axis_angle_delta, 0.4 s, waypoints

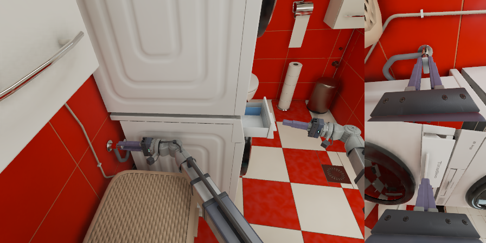R 677 13 703, 26 97 0, 0 0 100, 0. L 495 722 700, 0 100 -1, 1 1 100, 16. Camera -81 324 1359, 74 15 -65, 14 -99 -8

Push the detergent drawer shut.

right position: -0.2 -0.1 0.2; rotation: 0.67 -0.73 0.16 0.2; gripper: 0.0
left position: -0.2 0.0 0.4; rotation: 0.43 0.90 0.04 1.4; gripper: 0.0
